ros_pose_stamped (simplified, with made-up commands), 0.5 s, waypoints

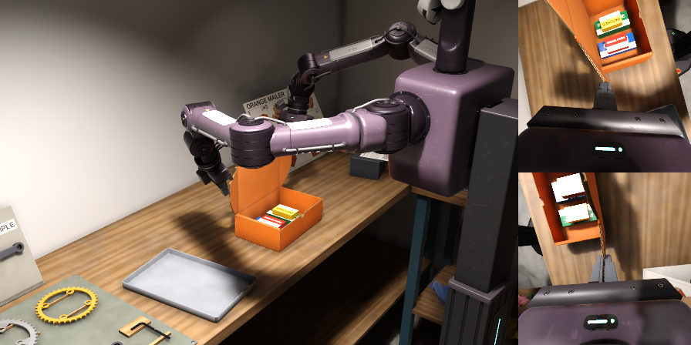R 608 -63 1043, -3 24 -97, 100 7 -1, 2. L 541 289 1034, 8 -49 -87, -97 17 -18, 0. Base. Camera -602 1311 1770, 64 -65 -41, -71 -70 1
right_pose: {position: {x: 0.6083, y: -0.0633, z: 1.0428}, orientation: {x: -0.677, y: -0.726, z: -0.077, w: 0.093}}
right_gripper: {position: 0.0021}
left_pose: {position: {x: 0.5408, y: 0.2888, z: 1.0343}, orientation: {x: 0.603, y: -0.756, z: 0.222, w: 0.126}}
left_gripper: {position: 0.0000}
base: {forward: 0.0000, left: 0.0000, turn_left: 0.000}

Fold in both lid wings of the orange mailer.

right_pose: {position: {x: 0.5699, y: -0.0543, z: 1.0430}, orientation: {x: -0.870, y: -0.477, z: -0.103, w: 0.061}}
right_gripper: {position: 0.0001}
left_pose: {position: {x: 0.5098, y: 0.2538, z: 1.0348}, orientation: {x: 0.713, y: -0.652, z: 0.200, w: 0.162}}
base: {forward: 0.0000, left: 0.0001, turn_left: 0.000}
